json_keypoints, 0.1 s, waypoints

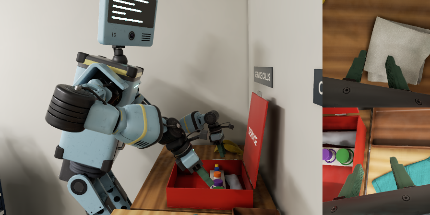R 402 -397 919, 58 8 -81, 10 -99 -2, 49. L 572 136 803, 24 -11 -97, -37 -93 1, 36. Base. Camera 285 -1179 1285, -2 99 -16, 100 1 -6
{"right": {"points": [333.0, -406.5, 1016.3, 398.7, -362.9, 919.4, 405.6, -432.0, 917.9]}, "left": {"points": [543.1, 149.0, 918.9, 561.4, 109.9, 803.5, 582.0, 162.1, 802.7]}, "base": [0.0, 0.0, 0.000]}

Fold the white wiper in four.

{"right": {"points": [333.2, -406.3, 1016.3, 398.9, -362.8, 919.3, 405.8, -431.8, 917.9]}, "left": {"points": [544.1, 148.3, 909.3, 562.4, 109.1, 793.9, 583.1, 161.3, 793.1]}, "base": [0.0, -0.1, 0.000]}
